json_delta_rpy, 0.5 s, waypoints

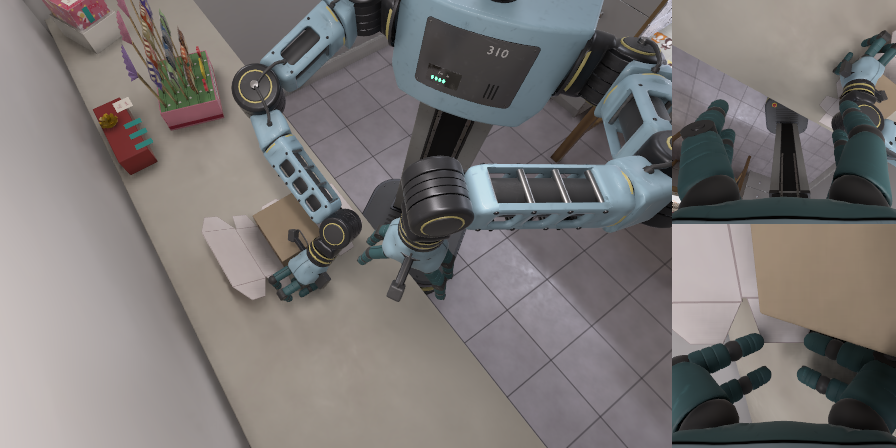R 589 -178 869, 59 -33 -74, -64 36 -68, 34, tips 19 -25 110, 19 25 110, -19 21 107, -19 -21 107. L 510 34 1119, 0 0 -100, 0 -100 0, 112, tips 19 66 131, 19 -66 131, -19 -66 131, -19 66 131. Base. Camera 727 29 1680, -38 -21 -90, -44 90 -2

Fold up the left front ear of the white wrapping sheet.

{"right": {"position": {"x": -20.5, "y": 10.1, "z": 24.0}, "rotation": {"roll": 0.2, "pitch": 0.4, "yaw": -0.1}, "grip": 0.35, "thumb": {"thumb_x": 0.0, "thumb_y": -2.7, "thumb_z": 2.0}, "index": {"index_x": 0.0, "index_y": 2.7, "index_z": 1.9}, "middle": {"middle_x": 0.0, "middle_y": 5.7, "middle_z": 4.2}, "ring": {"ring_x": 0.0, "ring_y": -5.7, "ring_z": 4.2}}, "left": {"position": {"x": 0.2, "y": 0.0, "z": 0.0}}, "base": {"forward": -0.3, "left": -0.2, "turn_left": 0.0}}
